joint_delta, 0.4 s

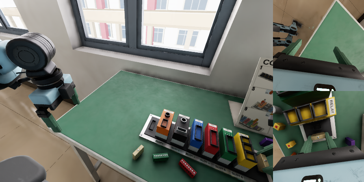R joints 115 54 -81 101 -86 85 -44, 531 -261 46, 0 21 -98, 100 -1 0, 43. L joints -20 99 69 131 105 -98 -19, 365 359 143, 1 -1 -100, 93 36 0, 110. Torso joints 324. Base. Camera 219 37 438, 73 34 -60, 42 -91 0

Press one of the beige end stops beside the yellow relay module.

R488499496495492489494490 L499503500498500501501500 B500500500
